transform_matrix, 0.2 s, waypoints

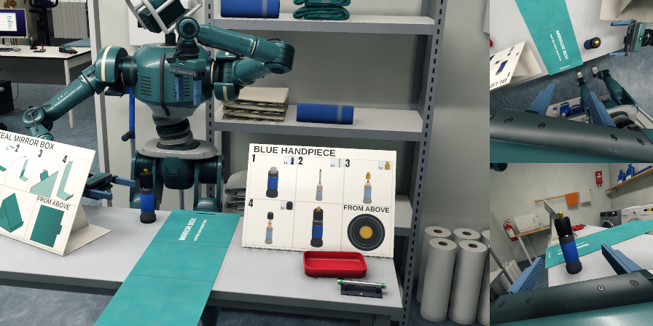R 445 -60 92, 29 96 1, 96 -29 0, 110. L 401 153 381, 0 0 -100, -54 -84 0, 62. Base. Camera 2028 553 745, -94 -13 -32, -14 99 1
right matrix: -0.004 0.958 0.288 0.445 -0.006 -0.288 0.958 -0.060 1.000 0.002 0.006 0.092; gripper: 0.110
left matrix: 0.842 -0.540 -0.002 0.401 -0.540 -0.842 -0.002 0.153 -0.001 0.003 -1.000 0.381; gripper: 0.062
base: 0.000 0.000 0.000

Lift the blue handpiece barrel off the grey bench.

right matrix: -0.003 0.958 0.287 0.445 -0.006 -0.287 0.958 -0.029 1.000 0.001 0.007 0.087; gripper: 0.073
